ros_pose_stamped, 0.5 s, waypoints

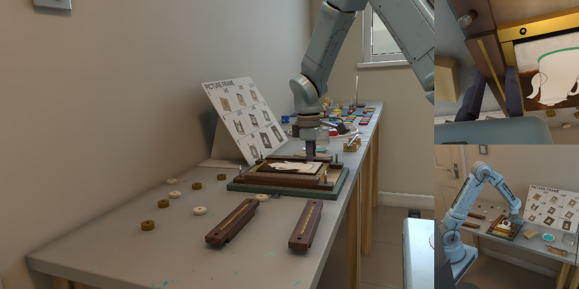R 409 -273 49, 0 0 -100, 0 100 0, 29. Base. Camera 203 691 304, 44 -87 -20, -90 -43 -7
pose: {position: {x: 0.4091, y: -0.2731, z: 0.0493}, orientation: {x: -0.002, y: -1.000, z: 0.002, w: 0.001}}
gripper: {position: 0.0288}
base: {forward: 0.0000, left: 0.0000, turn_left: 0.000}

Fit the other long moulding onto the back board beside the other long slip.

pose: {position: {x: 0.4088, y: -0.2728, z: 0.0494}, orientation: {x: -0.002, y: -1.000, z: 0.005, w: -0.002}}
gripper: {position: 0.0438}
base: {forward: 0.0000, left: -0.0002, turn_left: 0.000}
